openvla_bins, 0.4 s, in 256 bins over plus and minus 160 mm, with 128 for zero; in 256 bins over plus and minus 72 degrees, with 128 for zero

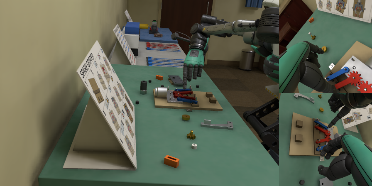R 285 -135 1323, -6 93 36, -50 29 -82, 22, tips 15 29 124, 24 65 125, 6 65 125, -10 41 66, -22 39 60. L 195 -43 1139, -5 94 34, 32 -31 90, 70, tips 15 11 123, 15 -104 124, 6 -43 74, -10 -41 66, -22 -39 59. Base. Camera 446, 5 -94 -35

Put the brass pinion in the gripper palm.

128 128 128 128 128 128 58 128 128 128 128 128 128 128 128 128 128 128 128 128 128 128 126 133 104 127 153 137 111 128 116 128 128 143 129 128 128 128 128 128 128 128 128 128 128 128 128
